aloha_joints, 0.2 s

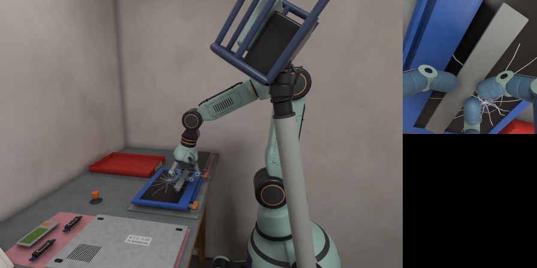R joints 0 -24 129 -1 50 1, 330 -5 39, 20 -1 -98, 98 -1 20, 20, tips 0 -23 133, 12 9 130, -12 10 130. Torso joints 24. Base. Camera 123 760 435, 16 -95 -26, -99 -17 2
[0.007, -0.423, 2.248, -0.013, 0.865, 0.010, 0.14, 0.000, -0.023, 0.133, 0.012, 0.009, 0.130, -0.012, 0.010, 0.130, 0.024, 0.000, 0.000, 0.000]

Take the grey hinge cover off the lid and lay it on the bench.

[0.003, -0.302, 2.107, -0.005, 0.894, -0.017, 0.03, 0.000, -0.015, 0.128, 0.007, 0.004, 0.126, -0.007, 0.004, 0.126, 0.024, 0.000, 0.000, 0.000]
